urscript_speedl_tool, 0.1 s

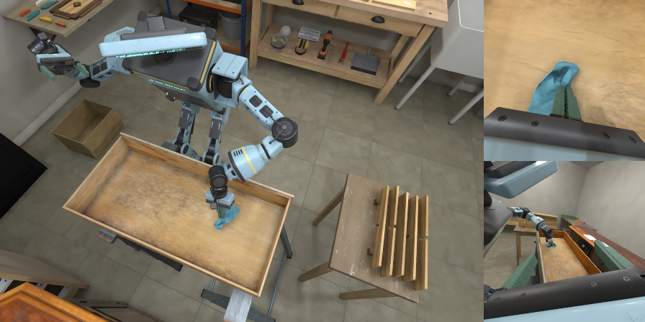R -644 656 764, 74 7 -67, -59 -43 -69, 110. L -67 1043 347, 4 91 -42, -92 20 34, 3. Base. Camera 1093, 2 86 51, 100 -2 0

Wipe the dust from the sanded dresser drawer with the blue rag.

speedl(in_tool([0.000, 0.000, 0.000, 0.00, 0.00, 0.00]), a=5) # right
rq_move(0) # right
speedl(in_tool([0.011, 0.247, -0.037, -0.27, 0.01, -0.05]), a=5) # left
rq_move(242) # left
set_base([0.000, 0.000, 0.00])
